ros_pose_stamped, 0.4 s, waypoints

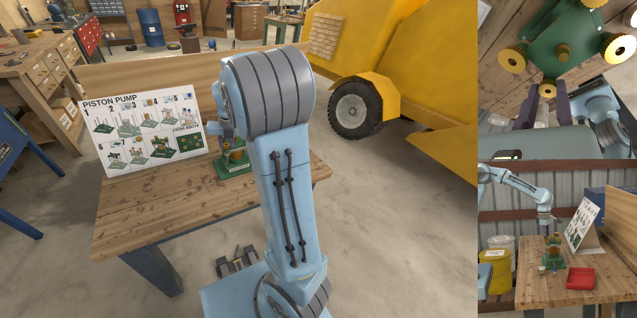R 509 -15 152, 0 0 -100, -42 -91 0, 27. Base. Camera 16 153 573, 67 -28 -69, -38 -92 0
pose: {position: {x: 0.5088, y: -0.0153, z: 0.1520}, orientation: {x: -0.977, y: 0.215, z: -0.001, w: 0.002}}
gripper: {position: 0.0268}
base: {forward: 0.0000, left: 0.0000, turn_left: 0.000}

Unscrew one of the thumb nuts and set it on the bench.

pose: {position: {x: 0.5119, y: -0.0160, z: 0.1520}, orientation: {x: -0.996, y: 0.093, z: -0.001, w: 0.002}}
gripper: {position: 0.0180}
base: {forward: 0.0002, left: 0.0000, turn_left: 0.000}
